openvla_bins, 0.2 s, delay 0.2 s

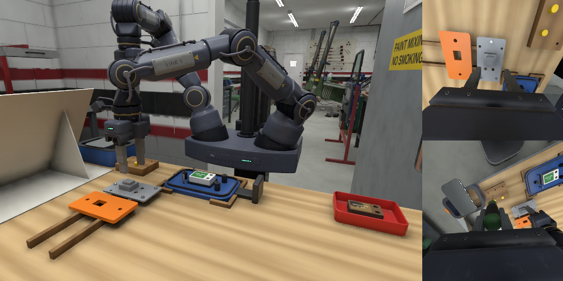R -249 -162 758, -1 96 27, 73 19 -66, 29. L -202 61 613, 0 96 28, 40 -26 88, 52. Base. Camera 1198, 1 -96 -28

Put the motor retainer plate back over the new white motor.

128 128 128 128 128 128 0 128 128 128 128 128 128 121 128 128 128
